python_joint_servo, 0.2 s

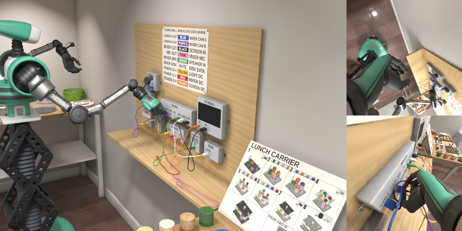R joints 39 22 -4 80 -13 -84 91, 632 -441 218, 54 2 -84, 5 -100 1, 8, tips 17 31 107, 18 62 110, 6 45 63, -10 43 56, -22 42 51. L joints -21 83 44 120 117 -75 134, 406 253 408, 35 -91 -21, -10 -25 96, 20, tips 15 -29 124, 21 -64 125, 4 -65 125, -12 -65 122, -28 -67 109. Torso joints 390. Base. Camera -286 -2025 737, 51 82 -28, 85 -53 1
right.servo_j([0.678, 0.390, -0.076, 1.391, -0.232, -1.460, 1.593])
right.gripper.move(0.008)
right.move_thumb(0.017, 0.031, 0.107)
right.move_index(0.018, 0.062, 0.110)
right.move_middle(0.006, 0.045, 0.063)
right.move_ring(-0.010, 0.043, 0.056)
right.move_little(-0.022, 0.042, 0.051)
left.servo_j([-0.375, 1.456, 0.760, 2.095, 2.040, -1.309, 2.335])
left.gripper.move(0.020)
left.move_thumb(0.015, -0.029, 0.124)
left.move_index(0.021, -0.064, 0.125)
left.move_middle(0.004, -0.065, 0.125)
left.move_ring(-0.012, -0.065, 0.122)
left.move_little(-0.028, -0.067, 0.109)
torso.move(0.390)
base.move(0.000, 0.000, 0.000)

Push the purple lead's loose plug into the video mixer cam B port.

right.servo_j([0.685, 0.390, -0.085, 1.375, -0.244, -1.449, 1.596])
right.gripper.move(0.000)
right.move_thumb(0.020, 0.053, 0.094)
right.move_index(0.023, 0.039, 0.094)
right.move_ring(-0.010, 0.044, 0.055)
right.move_little(-0.022, 0.042, 0.050)
left.servo_j([-0.375, 1.458, 0.759, 2.093, 2.042, -1.308, 2.335])
